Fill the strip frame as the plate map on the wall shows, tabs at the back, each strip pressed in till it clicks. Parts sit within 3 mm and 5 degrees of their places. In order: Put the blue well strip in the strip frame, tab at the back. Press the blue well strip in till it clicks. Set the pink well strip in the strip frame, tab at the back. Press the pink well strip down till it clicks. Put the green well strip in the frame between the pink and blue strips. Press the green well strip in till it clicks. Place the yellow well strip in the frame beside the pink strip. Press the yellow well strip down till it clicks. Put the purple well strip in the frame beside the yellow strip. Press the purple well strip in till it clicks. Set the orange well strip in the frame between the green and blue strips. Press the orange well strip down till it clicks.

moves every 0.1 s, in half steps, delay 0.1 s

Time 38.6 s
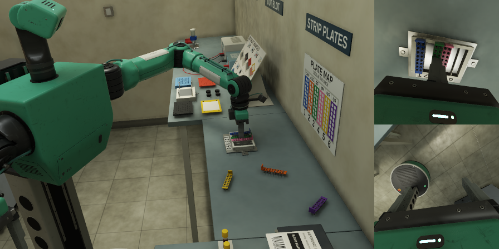C527 R406613348499600500458500409110e324598336 L540666546501600499501499400000e482596618

hold
L495492493500506502500
L492462480500518502538
L485446452498540500500e519484485
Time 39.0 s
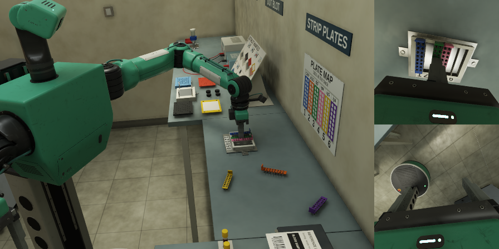C527 R407613348499600500458500409110e324598336 L540665544500600500497500400000e483596617

Re498496500 L472452425500562500500e534482470
L467474408500576498500e548490454
L466492400500582500500e553496447
L467498398500584502500e557496438
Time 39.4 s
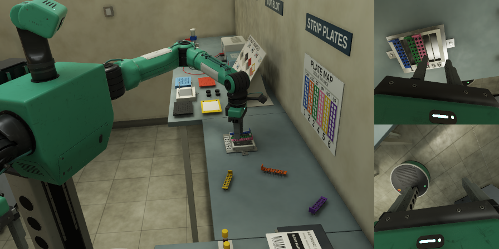C527 R406613348499600500458500409110e324598336 L534657527501600499450500413038e492593608

L466498400500584500500
L464498399500582500500
L464498399500584500500
L464500399500584500500e551498414
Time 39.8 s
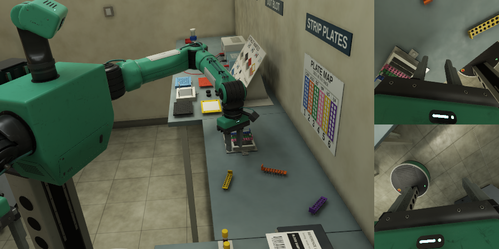C527 R406613348499600500458500409110e324598336 L527657504500600500408500461038e504593592

Re502500498 L466502402500582500500e548496411
L472508415498572500500e536498417
L476514432498558500500e527510436
L484518454498538500500e519512453
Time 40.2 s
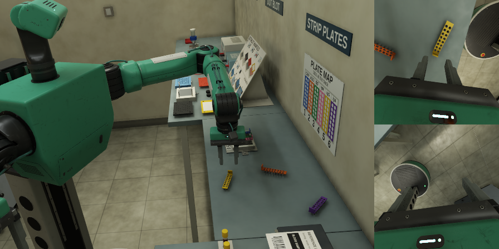C527 R406613348499600500458500409110e324599336 L520658485500600500401500514038e511592578

L490522478500522500500
L495514493
hold
hold
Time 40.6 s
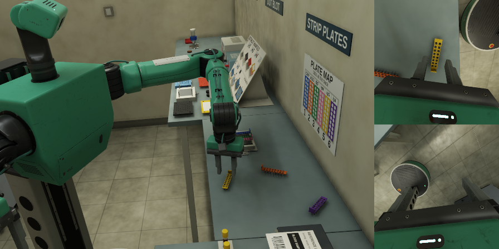C527 R406613348499600500458500409110e324598336 L518662478500600500406500534038e514594571

hold
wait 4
L499510504
L501522504
L502528502
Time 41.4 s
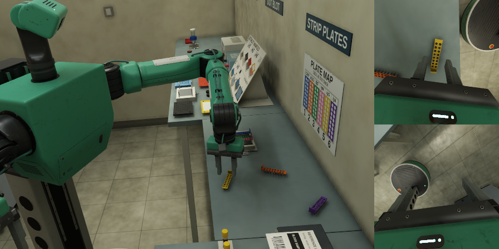C527 R406613348499600500458500409110e324598336 L518663478500600500406500533038e514595571

L500526502498498500500
L498520502
L498512502
L500504502
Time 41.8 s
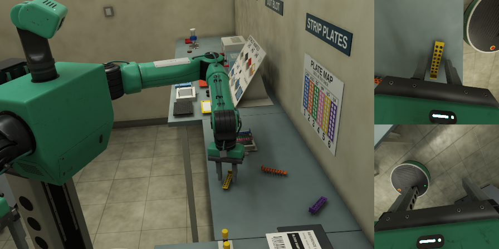C527 R406613348499600500458500409110e324598336 L518669478500600500405500533038e514598571

hold
L500498502500500500474
hold
hold
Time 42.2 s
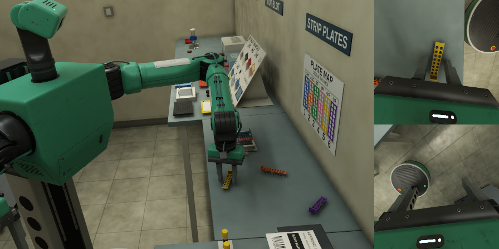C527 R406613348499600500458500409110e324598336 L519669478500600500405500532026e514598571

hold
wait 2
L499480506500502500500
L502458513500506500500
L510442531500518500500
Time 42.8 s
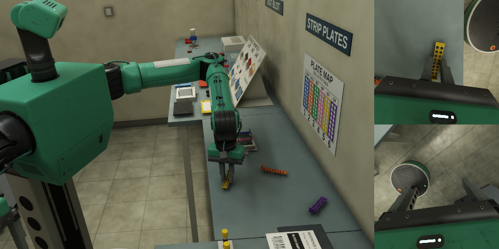C527 R406613348499600500458500409110e324598336 L519668479500600500406500533017e514598571

L518438552500530500500e480466549
L526452576500542500500
L531474592500552500500
L534490596502556500500
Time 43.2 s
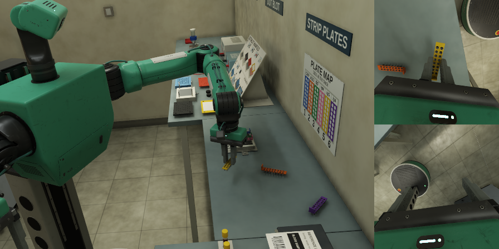C527 R406613348499600500458500409110e324599336 L523655492500600499418500557017e507592587

L534498598502558500500
L534500598500558500500
L534500598500558500500e453498564
L534500598502558500500e454494558
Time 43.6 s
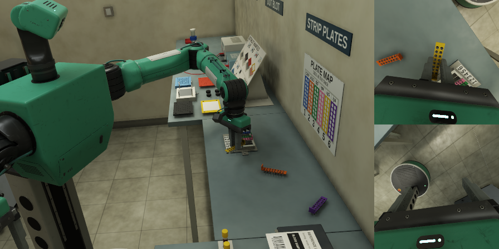C527 R406613348499600500458500409110e324598336 L530655511500600499446500584017e499593599

L532502596502558500500
L529510583500550500500
L522518565500540498500
L514522541500526498500
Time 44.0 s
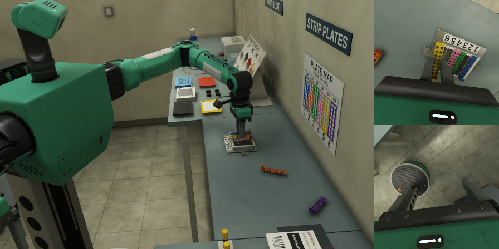C527 R406613348499600500458500409110e324598336 L538656531499600500485500599017e489593611

L508522524500514500500
L500512508
L498502502
hold
